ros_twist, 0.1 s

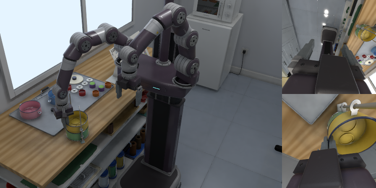R 466 -313 95, -2 3 -100, -87 49 3, 7. L 410 58 387, 0 0 -100, 0 -100 0, 94. Base. Camera 1352 652 1174, -72 -41 -56, -51 86 4

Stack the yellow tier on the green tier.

right_twist: {linear: {x: 0.002, y: -0.001, z: 0.016}, angular: {x: 0.00, y: 0.00, z: 0.00}}
right_gripper: {position: 0.000}
left_twist: {linear: {x: 0.000, y: 0.000, z: 0.000}, angular: {x: 0.00, y: 0.00, z: 0.00}}
left_gripper: {position: 0.094}
cmd_vel: {linear: {x: 0.000, y: 0.000}, angular: {z: 0.00}}
